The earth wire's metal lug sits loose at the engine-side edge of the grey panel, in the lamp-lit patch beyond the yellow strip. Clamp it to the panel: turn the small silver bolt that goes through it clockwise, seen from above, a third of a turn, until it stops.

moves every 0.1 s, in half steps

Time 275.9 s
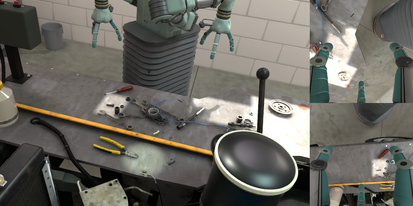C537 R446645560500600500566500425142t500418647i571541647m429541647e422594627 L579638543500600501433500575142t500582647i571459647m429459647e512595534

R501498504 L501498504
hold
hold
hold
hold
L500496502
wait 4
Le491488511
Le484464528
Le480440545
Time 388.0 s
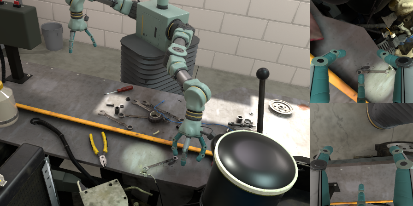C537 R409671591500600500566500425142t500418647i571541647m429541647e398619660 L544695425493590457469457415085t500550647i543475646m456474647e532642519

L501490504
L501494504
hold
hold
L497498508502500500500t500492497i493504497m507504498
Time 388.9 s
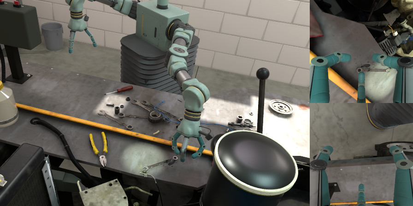C537 R409671591500600500566500425142t500418647i571541647m429541647e398619660 L543696426494592461468461414051t500534636i529483636m471483637e533643519

L488502516i490506495m509505494
L490502515508498499500t500495498i492505499m508504498
L490504515508500499500t500497499
L490504517508500499500t500497500i495503500m505503500
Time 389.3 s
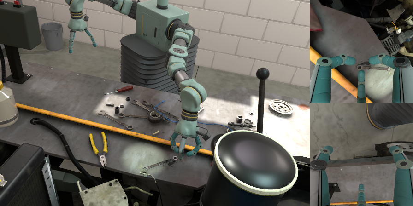C537 R409671591500600500566500425142t500418647i571541647m429541647e398619660 L541697428495593465468465412033t500527633i520489633m479488633e533643519

L490504517508500499500t500495500m504502500
L488502518508500499500t500497499i499501499m501500499
L488502516508500497500t500495498i495503497m504503497
L490504515508498497500t500497500i500500499m501501500
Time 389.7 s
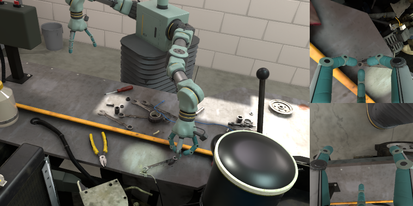C537 R409671591500600500566500425142t500418647i571541647m429541647e398619660 L539698430496595469468470410024t500522632i516491632m483490631e534644519

L490504517t500499500i497502499m503502499
L490504517506498499500t500496498i494503497m507504497
L488504518508500499500t500499500i502499501m499499501
L490504517508500499500i503498502
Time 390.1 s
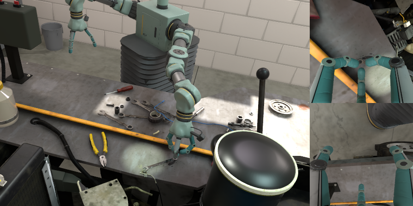C537 R409671591500600500566500425142t500418647i571541647m429541647e398619660 L537699432497596473469474409018t500519631i514492631m486492631e534645519

L492506517508500499500
L494508515m498499501
L495512511
L499514508
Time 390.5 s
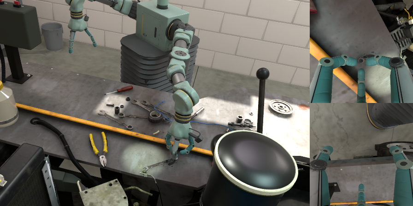C537 R409671591500600500566500425142t500418647i571541647m429541647e398619660 L536702433498597476469476408024t500520632i517490633m483490633e536646518

L499516506
hold
hold
L501498508
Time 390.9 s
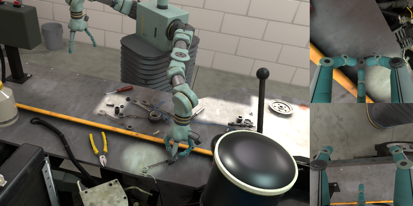C537 R409671591500600500566500425142t500418647i571541647m429541647e398619660 L536704433498597476469476408024t500520632i517490633m483490633e537648518

hold
hold
hold
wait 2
L501502504499496506500
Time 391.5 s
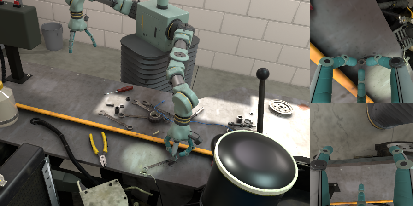C537 R409671591500600500566500425142t500418647i571541647m429541647e398619660 L536704433498597476469476408024t500520632i517490633m483490633e536648518

L500508502498492512500
L500512502
L501510504
L501506506
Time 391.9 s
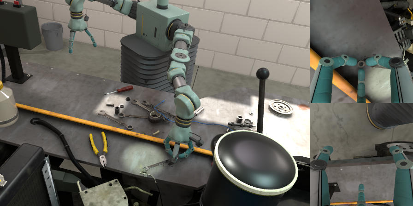C537 R409671591500600500566500425142t500418647i571541647m429541647e398619660 L536706433493597475473474407024t500520632i517490633m483490633e537649518

hold
hold
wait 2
Lt500496500i496502500m504502500
L499498506t500495500
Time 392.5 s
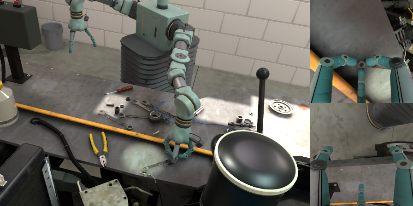C537 R409671591500600500566500425142t500418647i571541647m429541647e398619660 L536706433493597475473474407022t500519632i517490633m483491632e537649518

Li496502500m504502500
Lt500496500i496502500m504502500
L501498506t500496500i496502500m504502500
Lt500500499i498501499m502501499
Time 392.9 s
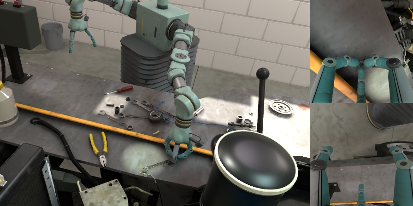C537 R409671591500600500566500425142t500418647i571541647m429541647e398619660 L536706433493597475473474407014t500515633i513493633m487492633e537649518

Lt500497497i494503495m506504495
Lt500494495i490506492m510506492
Lt500492494i489506491m512506491
Li489506492
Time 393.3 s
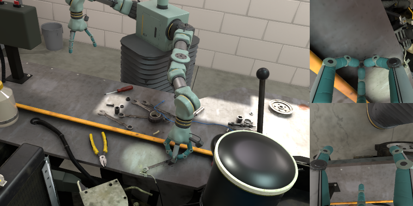C537 R409671591500600500566500425142t500418647i571541647m429541647e398619660 L536707433493597475473474407014t500515632i513493632m487493632e537649518

hold
Lt500492495
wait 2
L501496506
L499494508
L497492508
L495490511
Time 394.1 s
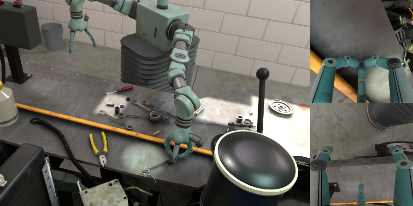C537 R409671591500600500566500425142t500418647i571541647m429541647e398619660 L536707433493597475473474407013t500515632i512493632m487493632e536649518

L491488511500500502500t500494497i490506493
L487488512i491505495m505503498
L489490509
L489492508t500497499i491506494m506504497
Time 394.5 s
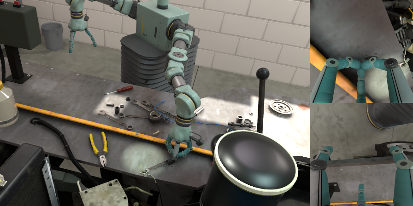C537 R409671591500600500566500425142t500418647i571541647m429541647e398619660 L536705434493597475474474407000t500508629i508495631m494496628e533648519

Lt500496498i490506493
Lt500496498m507504496
Lt500497499i491505494m505503497
Lt500501502i497502499m500501501
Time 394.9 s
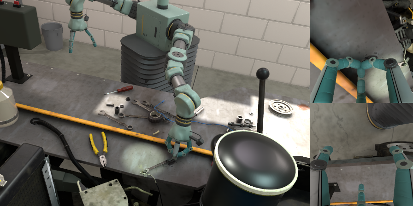C537 R409671591500600500566500425142t500418647i571541647m429541647e398619660 L536705434493597475474474407000t500508629i508495631m495496629e533648519

L501496506500500500500t500502502i499501500m498500502
hold
L501496506
Li498502499m501500500
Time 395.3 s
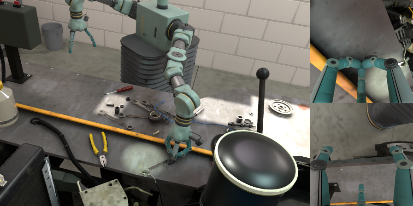C537 R409671591500600500566500425142t500418647i571541647m429541647e398619661 L536705434493597475474474407002t500510631i508495632m493496631e533648519

R501496504 Lt500499500
L501494506t500500501i499501499m501500500
R501498504 Lt500504501i503498501m496498501
L499490504t500509501i508495501m492495501
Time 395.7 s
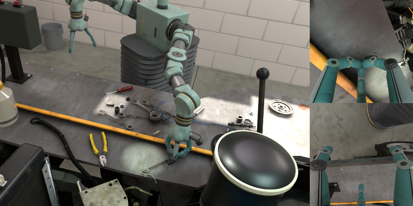C537 R409671591500600500566500425142t500418647i571541647m429541647e398619661 L536705434493597475474474407002t500510632i508496632m493496631e533648519

L496484503t500510500i510494501m490494501
L492478499496504503500t500507500
L485476494489512506500
L476478489481520509500
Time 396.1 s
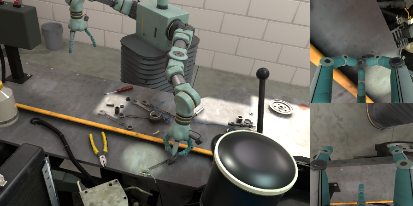C537 R409671591500600500566500425142t500418647i571541647m429541647e398619661 L535703433491596474472472408023t500520632i517490633m483490632e533647519

L470482486477526509500
L465486482475528511500
L465488478473530512500
L465494478471530512500
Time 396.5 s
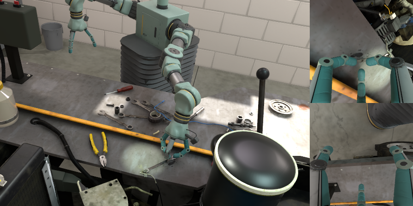C537 R409671591500600500566500425142t500418647i571541647m429541647e398619661 L530701430482592465462461416024t500520632i518490633m483490632e528645520

L465498476471530512500
L465502478477526511500
L467506480485518508500
L472510484
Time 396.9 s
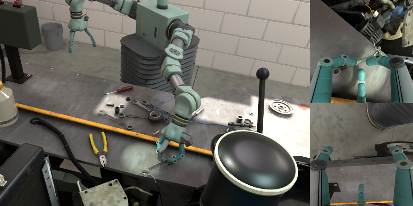C537 R409671591500600500566500425142t500418647i571541647m429541647e398619661 L523701425470585456453447430024t500520632i518490633m483490632e528646520

L478512489
L485512492
L490512497
L496510503
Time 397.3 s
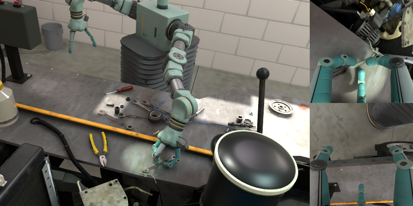C537 R409671591500600500566500425142t500418647i571541647m429541647e398619661 L520704422468583455451445432024t500520632i518490633m483490632e533650519

hold
L499500506
hold
hold
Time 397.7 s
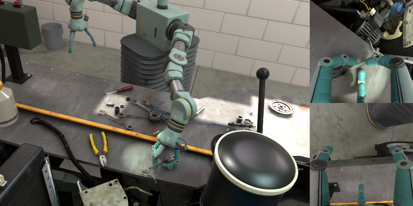C537 R409671591500600500566500425142t500418647i571541647m429541647e398619661 L519705422468583455452445432024t500520632i518490633m483490632e533650519

hold
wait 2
L501494508
L501494510
hold
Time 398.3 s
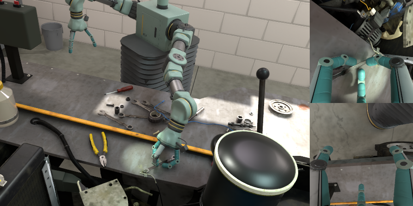C537 R409671591500600500566500425142t500418647i571541647m429541647e398619661 L519705422468583455452445432024t500520632i518490633m483490632e532650519

hold
hold
hold
L499496506502498498500
L497496508502494498500
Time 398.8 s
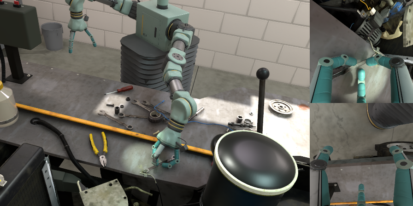C537 R409671591500600500566500425142t500418647i571541647m429541647e398619661 L519705422468583455452445432024t500520632i518490633m483490632e532650519

L493498511504492497500
L490496513506492497500
L490496513505492495500
L489496511505492495500
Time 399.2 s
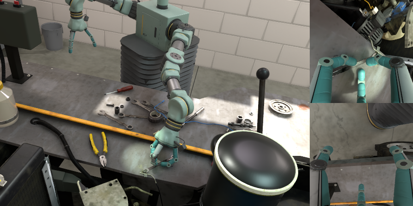C537 R409671591500600500566500425142t500418647i571541647m429541647e398619661 L518705423471585456454447429024t500520632i518490633m483490632e529650520

hold
hold
hold
hold
L501498506t500495500i496502500m503502500
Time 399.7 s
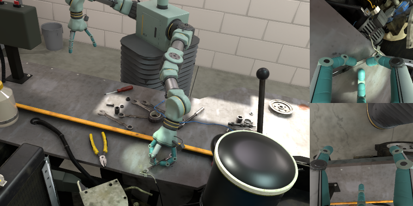C537 R409671591500600500566500425142t500418647i571541647m429541647e398619661 L517705423474586457455450426024t500520632i518490633m483490632e529650520

Lm504502500
L501500506t500495500i496502500m504502500
Lt500496500i496503500m504502500
Lt500496500i496503500m504502500
